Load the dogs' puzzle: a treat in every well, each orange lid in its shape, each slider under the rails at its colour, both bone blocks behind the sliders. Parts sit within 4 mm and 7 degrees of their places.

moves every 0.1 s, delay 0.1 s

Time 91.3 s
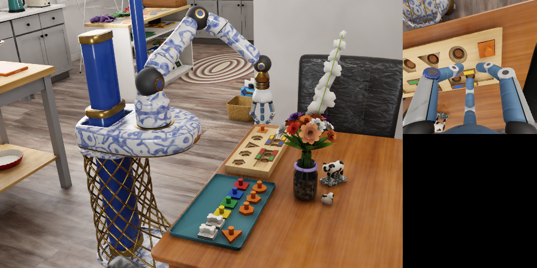C524 R556690697501600501591499541029t500478646i520511646m481511646e493576710

R488500433499499501500
R488500432499499500500
R488500433499498500500e512493467
R487499433e513496468
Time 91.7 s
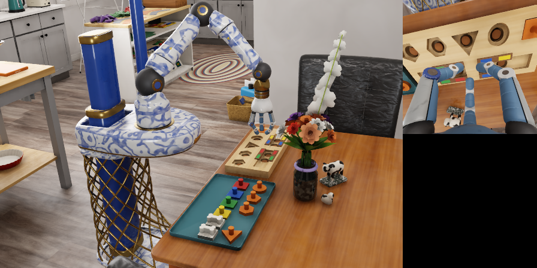C524 R552691673500600501590499543029t500478646i520511646m481511646e497573699

R488499432499499500500e513498465
R488500433500498500500e512500463
R487500433e512503462
R487501433499499500500
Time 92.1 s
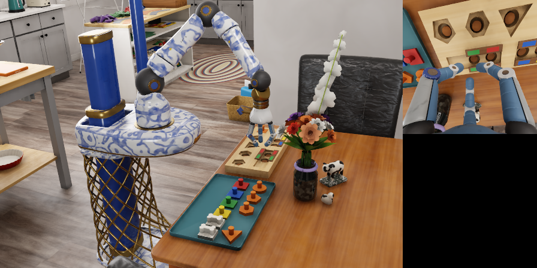C524 R547690644500600501589499545029t500478646i520511646m481511646e503571684

R488503433499499500500
R489508434
R489516437499499500500e514519457
R490521449e513521464
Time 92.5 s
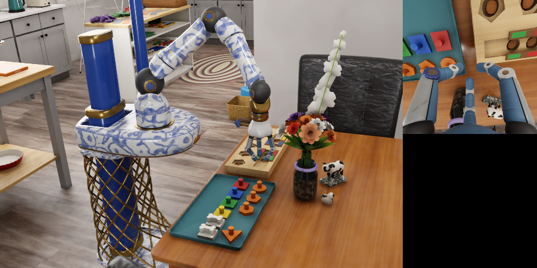C524 R542693613500600501588500547029t500478646i520511646m481511646e510577662

R494524469499499499500e510519475
R498519487
R500509497
hold
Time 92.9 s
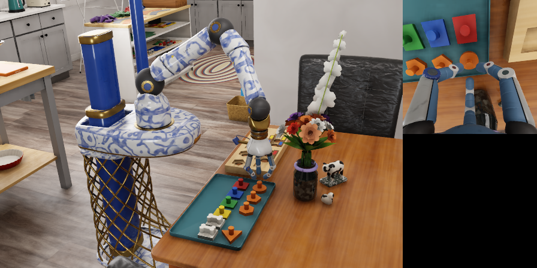C524 R540701602500600500588500548029t500478646i520511646m481511646e513583655

R500499500500500500500
hold
hold
R500510500
R500519500t500502500i498499500m502499500
